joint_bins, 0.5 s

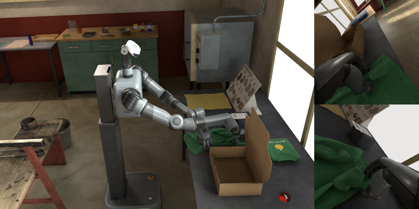R joints 56 21 -25 41 58 -52 -34, 774 -182 18, 8 1 -100, 77 64 7, 40, tips 16 19 123, 26 75 125, 6 75 125, -15 75 121. L joints 48 2 -56 75 43 -60 -4, 527 -213 17, 1 0 -100, -33 94 0, 35, tips 17 -21 123, 26 -73 124, 6 -73 124, -15 -71 121. Torso joints 633. Base. Camera 246 -1768 1210, -1 88 -48, 100 -2 -4

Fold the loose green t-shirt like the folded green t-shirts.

128 128 128 129 128 128 128 107 129 129 129 128 128 128 128 128 128 128 128 128 128 128 128 128 128 128 128 62 129 125 128 128 131 128 128 130 128 128 131 128 128 128 128 128
